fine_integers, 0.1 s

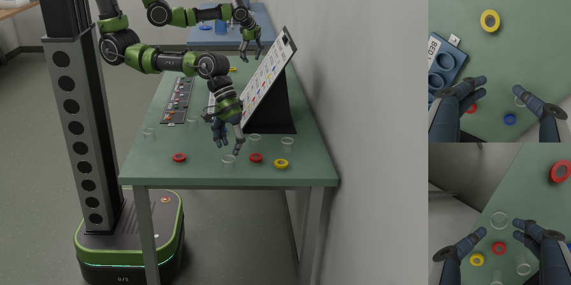R 487 -472 82, 0 0 -100, -62 78 0, 44, tips 0 -31 146, 12 30 147, -12 30 147. L 582 332 95, 0 0 -100, 86 51 0, 44, tips 0 31 145, 12 -30 147, -12 -30 147. Base. Camera 500 -1462 655, -5 87 -49, 100 4 -2
48732,-47222,8236,-10381,29645,-46,4351,0,-3090,14578,1152,2970,14657,-1152,2971,14657,58227,33186,9542,-15526,-27306,54,4368,0,3078,14512,1152,-2994,14677,-1151,-3007,14670,0,0,0

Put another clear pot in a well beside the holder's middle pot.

48728,-47370,5585,-10384,29633,-61,4432,0,-3114,14582,1152,3031,14671,-1152,3031,14671,58168,33088,9600,-15523,-27302,43,4407,0,3170,14507,1152,-3005,14671,-1152,-3018,14663,0,0,0
